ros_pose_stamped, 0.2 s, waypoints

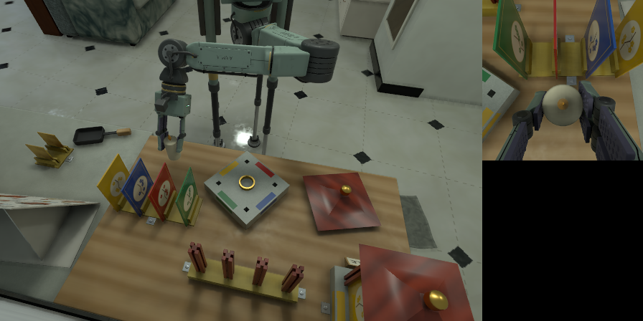R 619 -286 156, 47 -19 -86, -35 -94 1, 37. Base. Camera 1129 -158 724, -60 9 -79, 13 99 2
pose: {position: {x: 0.6185, y: -0.2857, z: 0.1564}, orientation: {x: 0.949, y: -0.172, z: 0.258, w: 0.054}}
gripper: {position: 0.0372}
base: {forward: 0.0000, left: 0.0000, turn_left: 0.000}

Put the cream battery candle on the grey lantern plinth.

pose: {position: {x: 0.6312, y: -0.2336, z: 0.1716}, orientation: {x: 0.954, y: -0.146, z: 0.260, w: 0.042}}
gripper: {position: 0.0284}
base: {forward: -0.0003, left: 0.0000, turn_left: 0.000}
